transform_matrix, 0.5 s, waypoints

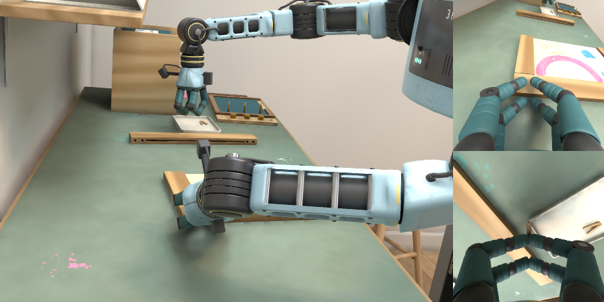R 523 -404 49, -6 5 -100, -42 -91 -2, 0, tips 19 -5 109, 19 7 109, -19 6 108, -19 -5 108. L 541 109 29, 5 -84 -54, -98 -15 14, 4, tips 19 10 131, 19 -10 131, -19 -10 131, -19 10 131. Base. Camera 641 898 396, -16 -94 -31, -99 13 10
right matrix: 0.905 -0.422 -0.060 0.523 -0.420 -0.906 0.049 -0.404 -0.075 -0.019 -0.997 0.049; gripper: 0.000; thumb: 0.019 -0.005 0.109; index: 0.019 0.007 0.109; middle: -0.019 0.006 0.108; ring: -0.019 -0.005 0.108
left matrix: 0.204 -0.978 0.052 0.541 -0.518 -0.153 -0.841 0.109 0.831 0.144 -0.538 0.029; gripper: 0.004; thumb: 0.019 0.010 0.131; index: 0.019 -0.010 0.131; middle: -0.019 -0.010 0.131; ring: -0.019 0.010 0.131
base: 0.000 0.000 0.000

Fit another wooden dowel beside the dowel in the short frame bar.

right matrix: 0.845 0.531 0.064 0.554 0.534 -0.844 -0.048 -0.274 0.029 0.075 -0.997 0.046; thumb: 0.019 0.003 0.102; index: 0.019 -0.007 0.097; middle: -0.019 -0.005 0.098; ring: -0.019 0.007 0.098
left matrix: 0.204 -0.978 0.052 0.542 -0.519 -0.153 -0.841 0.109 0.830 0.145 -0.539 0.027; middle: -0.019 -0.014 0.133
